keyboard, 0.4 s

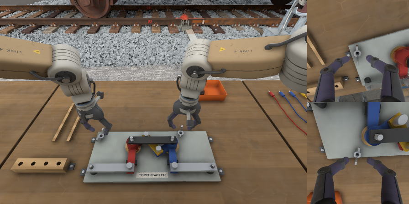R 114 480 338, 0 100 0, -100 0 9, 44, tips 0 -30 146, 0 30 147. L -215 488 326, 1 100 0, 97 -1 -23, 41, tips 0 29 146, 0 -29 146. Base. Head 0 45. Camera 540, 0 71 70, 100 0 0

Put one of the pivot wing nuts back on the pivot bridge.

R> d2 f6 w1 e2 x1
